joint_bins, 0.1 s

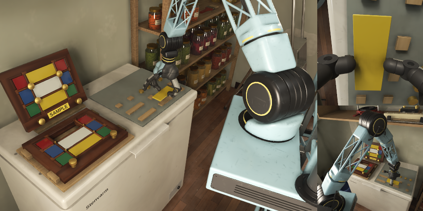R joints 42 42 2 117 1 18 -29, 512 -378 916, 7 -2 -100, 97 -22 7, 39, tips 0 -33 159, 30 97 176, 0 30 160, -30 96 176. Torso joints 621. Base. Camera 141 690 1649, 28 -76 -58, -93 -37 4

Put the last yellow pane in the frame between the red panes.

127 126 135 128 119 131 115 41 128 128 128 128 128 128 128 128 128 128 128 128 128 128 128 128
